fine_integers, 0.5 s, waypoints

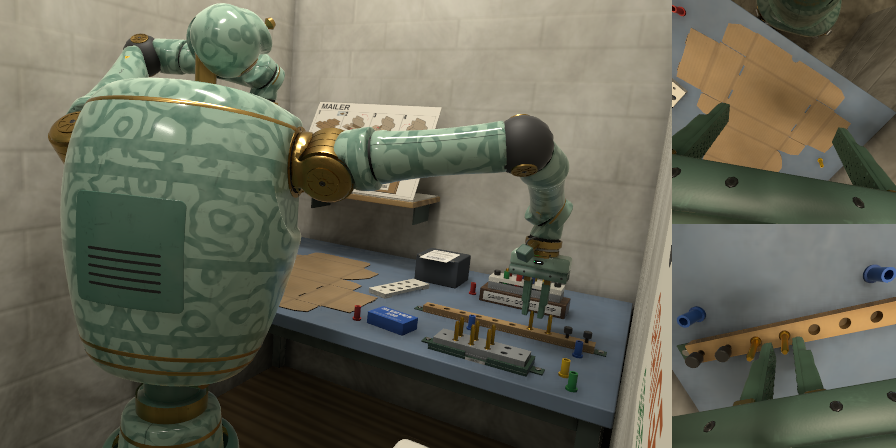R 314 -640 857, 0 1 -100, 30 95 1, 20. L 349 -16 1093, 0 0 -100, 0 100 0, 110. Base. Camera -804 -455 1203, 96 21 -18, 23 -97 7
31377,-64014,85656,-4758,-31025,-107,1960,34888,-1552,109270,14,-31408,-11,11000,0,0,0

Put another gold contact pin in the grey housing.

31356,-63981,84505,-4759,-31045,-86,0,34863,-1534,109286,15,-31414,-7,11000,-2,-2,-3
